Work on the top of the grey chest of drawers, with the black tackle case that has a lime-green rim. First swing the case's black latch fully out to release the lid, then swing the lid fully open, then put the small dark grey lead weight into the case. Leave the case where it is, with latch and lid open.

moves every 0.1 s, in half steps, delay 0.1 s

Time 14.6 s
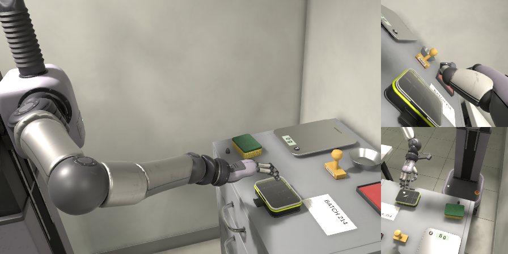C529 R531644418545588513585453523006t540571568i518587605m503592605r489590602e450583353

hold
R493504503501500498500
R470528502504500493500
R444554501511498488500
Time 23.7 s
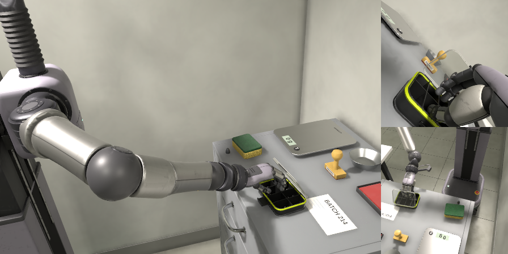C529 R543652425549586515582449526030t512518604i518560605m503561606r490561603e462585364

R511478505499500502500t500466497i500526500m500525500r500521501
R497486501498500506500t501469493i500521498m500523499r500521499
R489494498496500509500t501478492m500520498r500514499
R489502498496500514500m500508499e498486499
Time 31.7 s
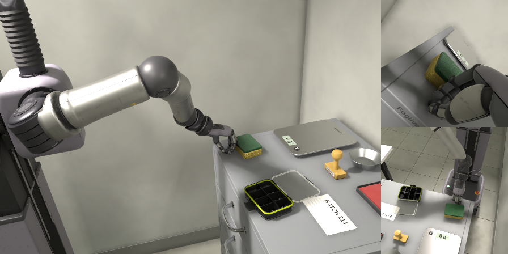C529 R517658483517599503597483520006t512528605i518548606m503545606r489541602e478567422

Rt501507499i499495499m500500499
R499492502
R499476502500498500500t501507498i500495499m500500499
R500452493500496500500t500507498i500494498m500499499e494470477
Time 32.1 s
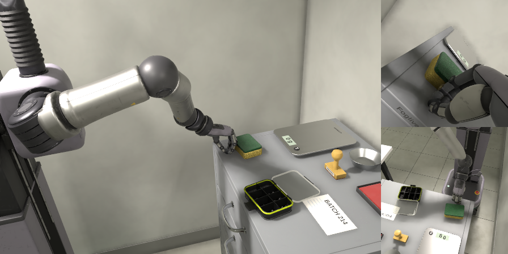C529 R517657484517599503597483520003t513530605i517547606m503546605r489541602e478567422

R503422481500494500500t500507498m500498499
R509416453500492500500t500507498i499494498m500497499r500499500
R516428422500492500500
R522456395500492500500
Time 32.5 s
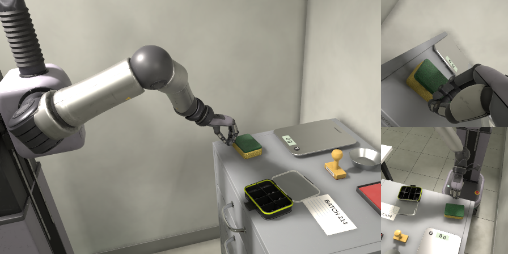C529 R518646479517599504596483523002t512531604i518546605m503546605r489541602e476560416

R525476380500492500500
R527490376500492500500e475492385
R525496375500492500500t501508498e471502387
R527500376500492500500t501509497i500494498e466506391
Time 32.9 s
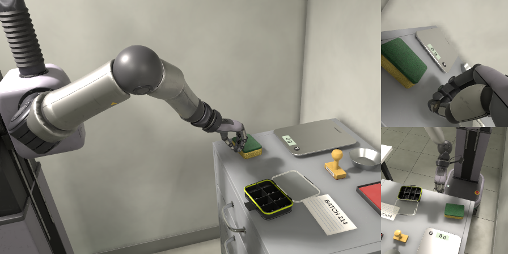C529 R523642457516598505594483528002t512531604i517545605m503545605r489540602e471555394

R528502375498492499500t501508497
R527506376498490499500t501509497
R527510376498492499500t501509497i499494498m501496498
R525512387500492500500
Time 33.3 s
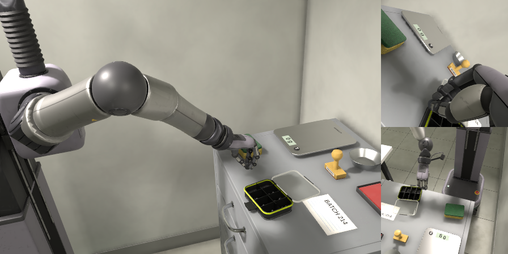C529 R528642438517598506593482533000t513532604i518544605m503546605r489540602e467555381

R519512407500494500500t501510497i499493498m501495498r500499500
R513510437
R507504468
Ri500496498m500496498r500501500
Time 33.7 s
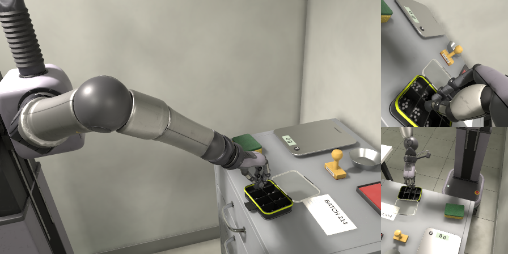C529 R531644423516598507592482536000t513536603i517542605m504543605r489540602e462557372

Rt501507498i500495498r500503500
Rt502508497
hold
Ri499494497m500498499
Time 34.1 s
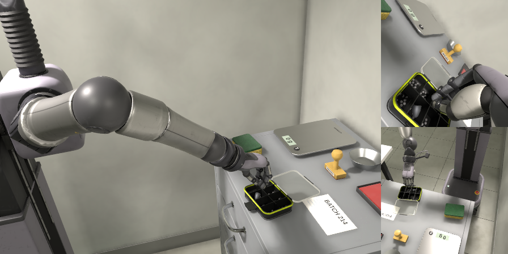C529 R531645422516598507592482536000t512537603i518543605m504543604r489542602e461558371

hold
Rt501506498i499494498
Rt501500500i499498499m500500501
Rt501499500i500498499
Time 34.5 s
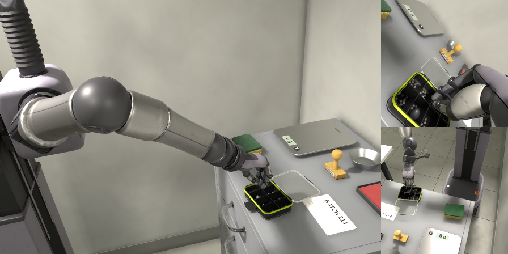C529 R531645422516598507592482536000t512537603i518543605m504543604r489542602e461558371

Ri500498499
hold
hold
Rt501502500
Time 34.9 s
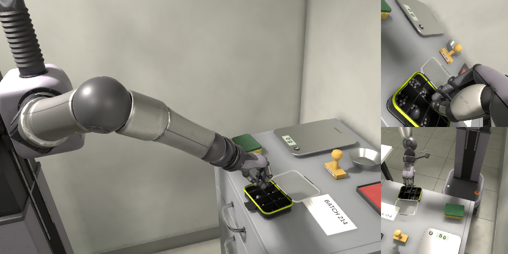C529 R531645422516598507592482536000t512535604i518543605m504543605r489542602e461558371

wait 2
Rm500500499
R497494501
R492460497t500492502i500507502m499509502r499509502
R486420496t500472503i501526503m499524504r499526504e463430512
R482384495t500458500i500540500m500540501r498543500e445396528
R479376496t500463497i499533498r500534498e437386545
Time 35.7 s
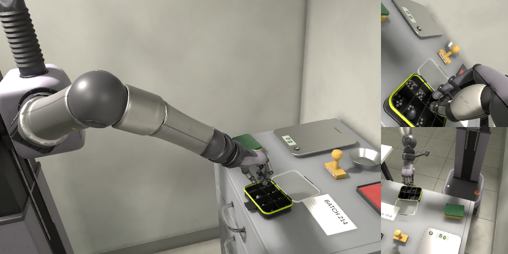C529 R531640422516598507592482536014t512526606i519552607m503553607r488553605e459553372

R484406494i499522496r502519497e450412543
R491448496m500511498r502509497
hold
Rm500504499r500503499
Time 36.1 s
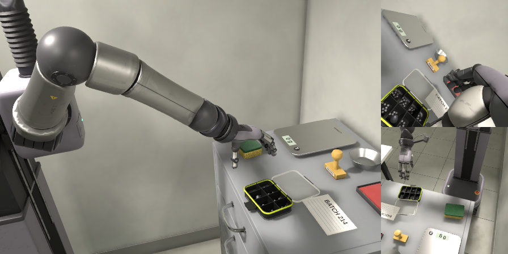C529 R528623421517598507592482536081t512490603i518588605m503586606r489587603e450538378

hold
hold
hold
hold
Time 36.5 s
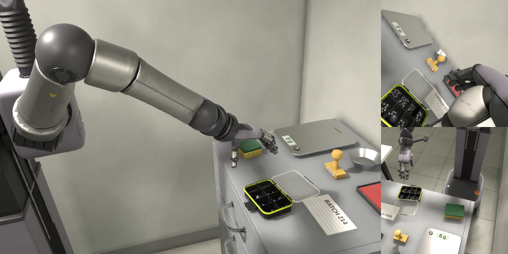C529 R528623421516598507592482536081t512489603i518589604m503590605r489590602e450537378

R499500504
hold
hold
hold
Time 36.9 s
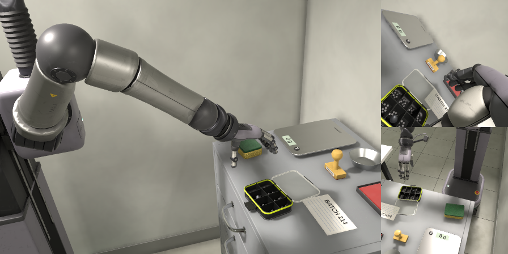C529 R528623421516598507592482536081t512489603i518589604m503590605r489590602e450538378

hold
hold
hold
hold
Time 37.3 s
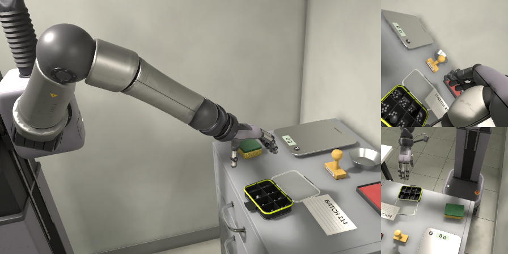C529 R528623421516598507592482536081t512489603i518589604m503590605r489590602e450538378

hold
hold
hold
hold
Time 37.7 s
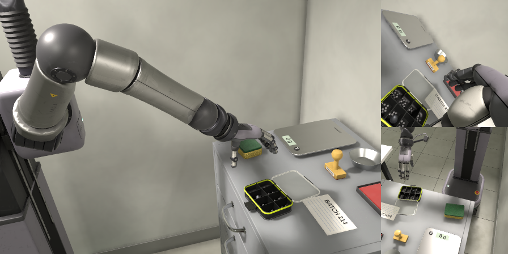C529 R528623421516598507592482536081t512489603i518589604m503590605r489590602e450538378

done
